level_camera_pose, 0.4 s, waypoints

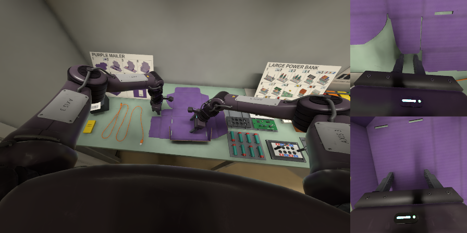R 109 678 346, -36 93 3, 9 0 100, 80. L -110 683 459, -1 100 0, -17 0 -99, 24. Base. Head 6 58. Camera 695, 0 85 52, 100 0 0
R527669337464593503509500600080 L472671365499600500483500401024 B500500500 E500500

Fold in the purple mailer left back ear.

R529673336466594503509500600080 L474671364500600508483508402024
